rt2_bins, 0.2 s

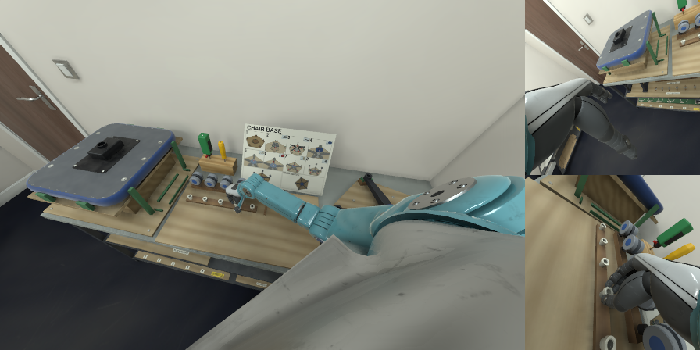R 523 -188 50, 1 0 -100, 97 25 1, 13, tips 15 33 124, 21 62 126, 4 61 125. L 366 422 349, 0 0 -100, -100 0 0, 96, tips 15 12 123, 21 -106 124, 4 -106 125. Base. Head -34 48. Camera 95 -44 720, 55 -37 -74, -56 -83 0

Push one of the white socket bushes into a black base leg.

0 124 125 143 128 128 126 255 128 130 128 128 127 128 128 127 128 128 128 128 128 128 128 0 128 128 128 128 128 128 128 128 128 128 128 128 128 128
